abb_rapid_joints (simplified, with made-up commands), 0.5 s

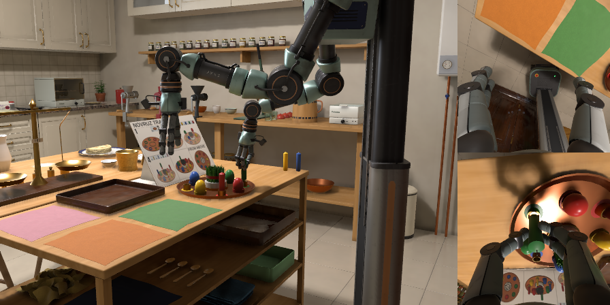R joints -18 24 92 19 -67 -60, 339 -395 852, 13 -7 -99, 46 89 0, 13, tips 0 -15 145, 12 15 146, -12 15 147. L joints 19 -10 89 -10 -108 90, 511 175 1028, 0 0 -100, 0 -100 0, 126, tips 0 75 145, 12 -74 147, -12 -74 147. Torso joints 936. Base. Camera 246 1375 1226, 9 -98 -18, -100 -9 0
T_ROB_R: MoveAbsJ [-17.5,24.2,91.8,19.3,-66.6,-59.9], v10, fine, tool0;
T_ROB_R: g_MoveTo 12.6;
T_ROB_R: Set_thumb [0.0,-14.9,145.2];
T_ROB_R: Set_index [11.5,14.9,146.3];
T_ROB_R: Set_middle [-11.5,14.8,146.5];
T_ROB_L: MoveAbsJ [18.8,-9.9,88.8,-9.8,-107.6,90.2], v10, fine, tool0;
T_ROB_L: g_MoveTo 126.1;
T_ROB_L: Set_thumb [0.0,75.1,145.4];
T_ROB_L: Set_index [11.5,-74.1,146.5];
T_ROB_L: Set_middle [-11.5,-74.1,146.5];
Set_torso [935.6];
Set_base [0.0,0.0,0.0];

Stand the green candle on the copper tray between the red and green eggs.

T_ROB_R: MoveAbsJ [-17.2,23.8,90.1,19.3,-64.8,-61.1], v20, fine, tool0;
T_ROB_R: g_MoveTo 0.3;
T_ROB_R: Set_thumb [0.0,-4.2,141.2];
T_ROB_R: Set_index [11.5,7.7,143.9];
T_ROB_R: Set_middle [-11.5,5.8,143.5];
Set_base [0.1,0.0,0.0];
